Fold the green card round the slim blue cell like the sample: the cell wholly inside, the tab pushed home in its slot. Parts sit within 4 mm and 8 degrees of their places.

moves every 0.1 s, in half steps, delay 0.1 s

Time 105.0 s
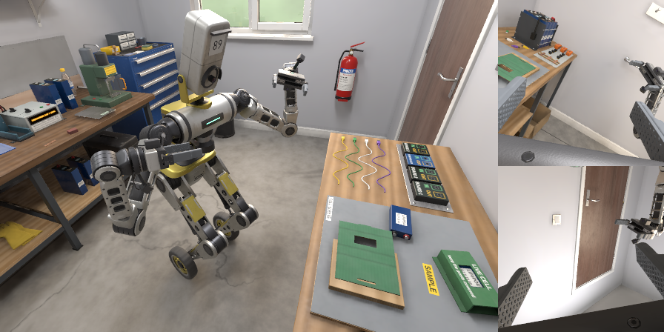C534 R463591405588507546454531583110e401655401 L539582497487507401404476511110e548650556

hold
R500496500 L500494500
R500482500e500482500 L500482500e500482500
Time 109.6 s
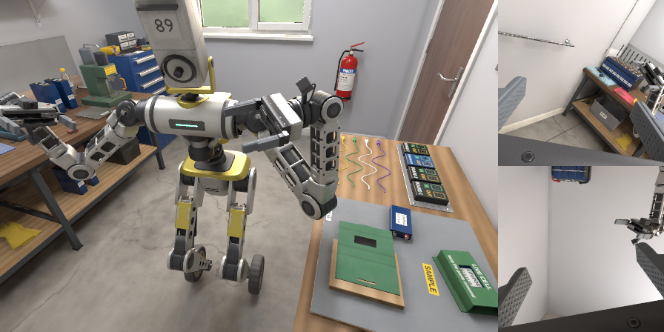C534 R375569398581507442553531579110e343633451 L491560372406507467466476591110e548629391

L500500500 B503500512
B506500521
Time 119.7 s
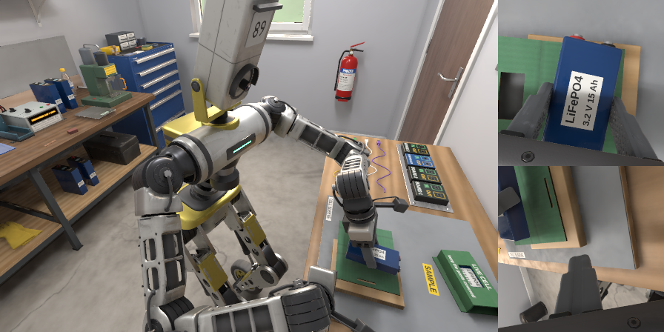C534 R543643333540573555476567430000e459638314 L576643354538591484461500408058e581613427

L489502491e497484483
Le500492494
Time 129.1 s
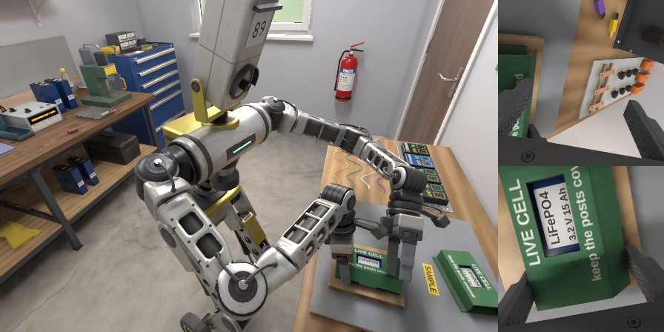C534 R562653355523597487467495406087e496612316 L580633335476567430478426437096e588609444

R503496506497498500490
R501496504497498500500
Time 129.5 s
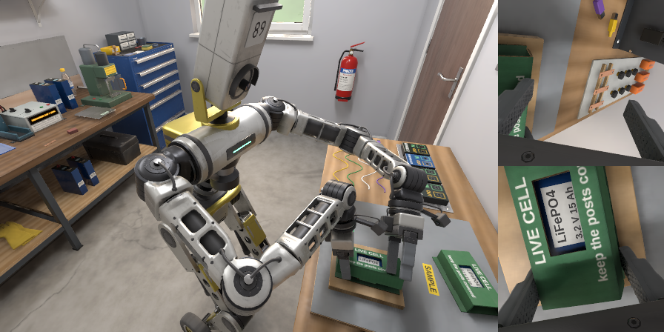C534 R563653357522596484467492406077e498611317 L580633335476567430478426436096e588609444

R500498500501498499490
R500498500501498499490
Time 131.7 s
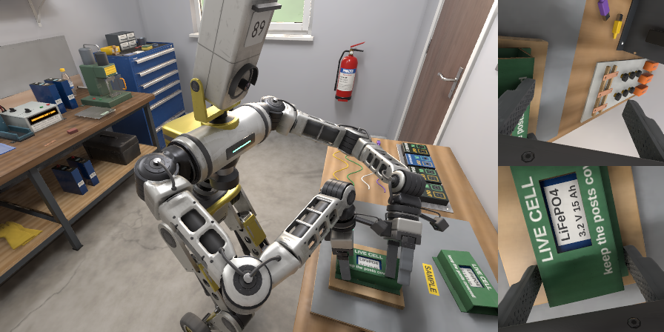C534 R563652357522596484467492406087e498611317 L580636334476568430478426436093e587610443

R501484499 L497502497
R501468499 L500482503
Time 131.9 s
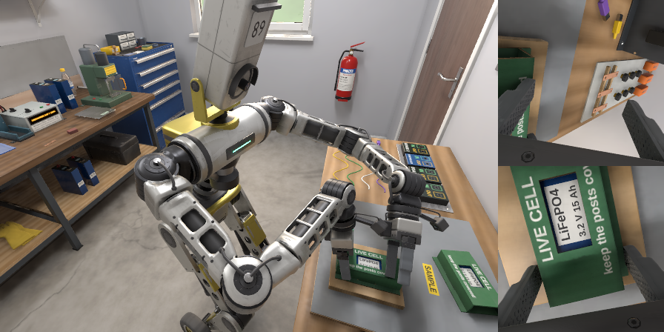C534 R563652357522596484467492406087e498611317 L580636334476568430478426436094e587610443

R499452499 L503458511499498499500
R494440497501500496500e497460483 L511440528500492492500e514460529
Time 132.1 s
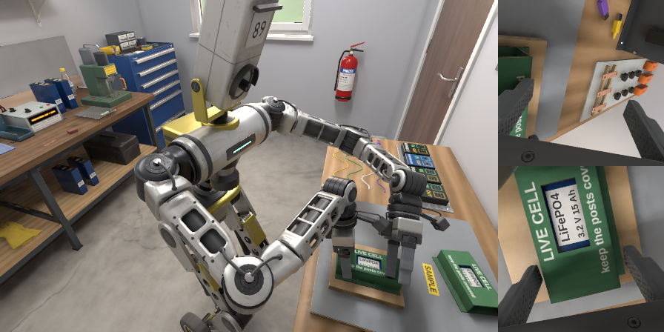C534 R563648356522596484467492406087e499608317 L580634335476568431478427436096e588608444

R485434493507500490500e482458470 L519440551505486482500
R475432483510500485500e464472460 L523448567506482475500
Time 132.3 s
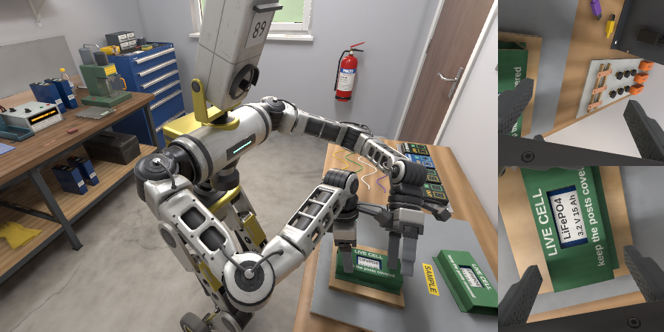C534 R562641356524596485467494406087e498603314 L581627338482569430477428435096e590603449

R468430478515500480500e450488457 L526452573508480473500
R465434478515500480500 L526454570508480473500
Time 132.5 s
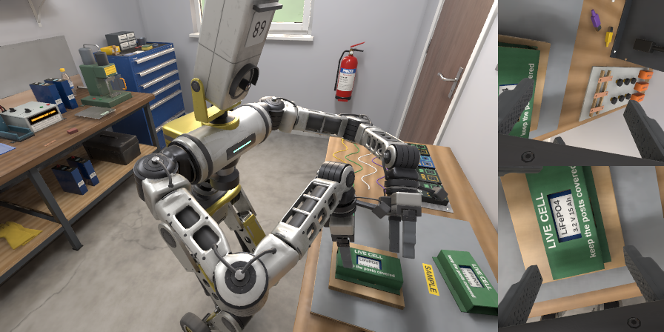C534 R559633354530595490467500406087e493601309 L584622346494572431475432431096e591599455

R469444480513500482500 L524456566508482476500
R478460485510500487500 L519464554506484480500
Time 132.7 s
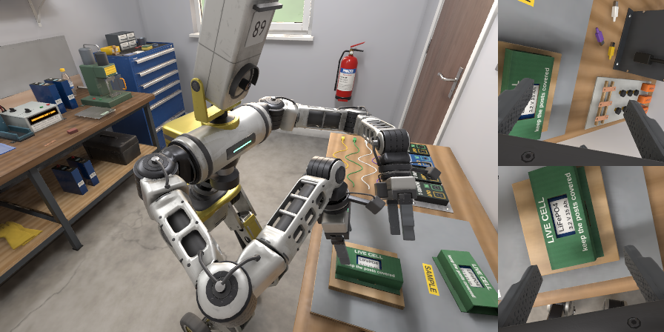C534 R556628352536593494467506406087e490601307 L586618352503574432474435428096e591596458

R485472490506500492500 L515474538505488485500
R492484494503500494500 L509486521504494490500
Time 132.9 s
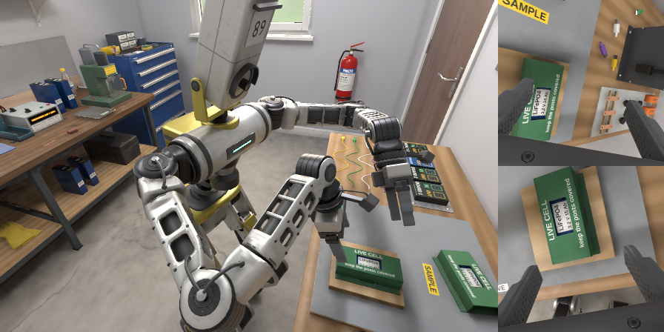C534 R553623351541591497467512406087e485600304 L588613358513574434474439425096e591593462

R497492497 L504494510
hold
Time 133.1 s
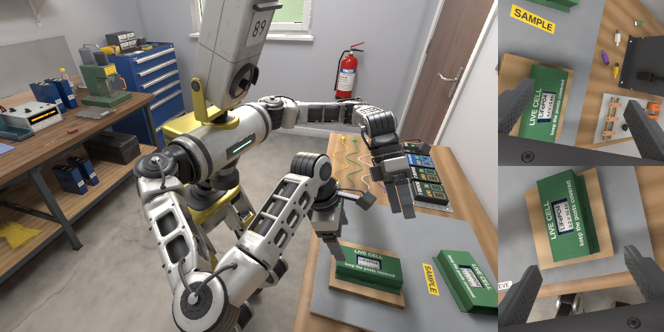C534 R552621350543590499468514406087e483600303 L589612361518575436473441424096e591592464

hold
hold
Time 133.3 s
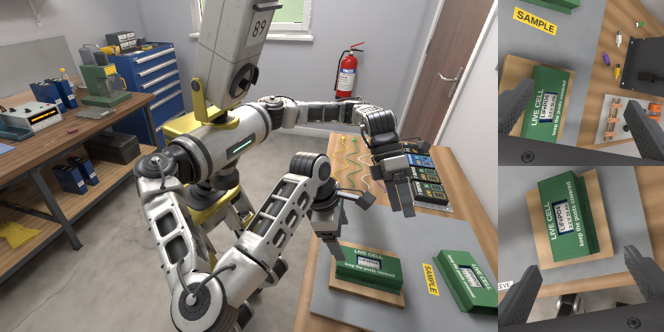C534 R552621350543590499468514406087e483600303 L589611361518575436473441423096e591592464

hold
hold
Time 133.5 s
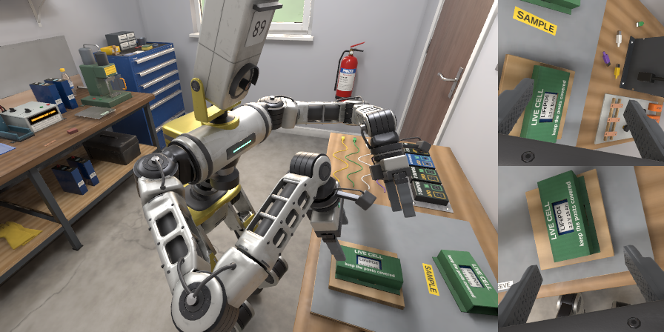C534 R552621350543590499468514406087e483600303 L589611361518575436473441423096e591592464

hold
hold
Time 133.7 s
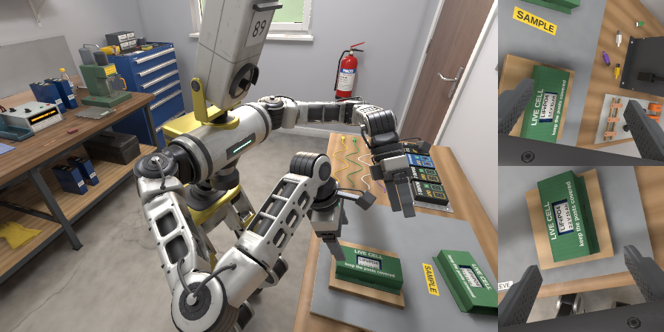C534 R552621350543590499468514406087e483600303 L589611361518575436473441423096e591592464

hold
hold
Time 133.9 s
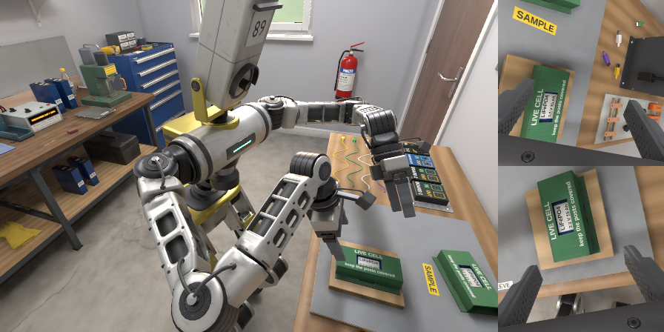C534 R552621350543590499468514406087e483600303 L589612361518575436473441423096e591592464

done
